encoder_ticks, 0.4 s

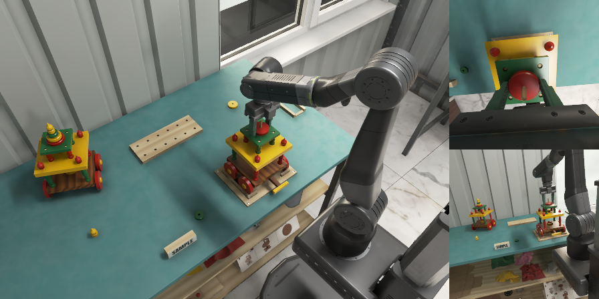R joints -11 16 94 0 69 15, 458 13 254, 0 0 -100, -6 -100 0, 57. Torso joints 446. Base. Camera -104 663 1131, 49 -43 -76, -66 -75 0
1919,2234,3123,2046,2834,2219,57,446,0,0,2048

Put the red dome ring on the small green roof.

1919,2240,3127,2046,2824,2219,51,446,0,0,2048
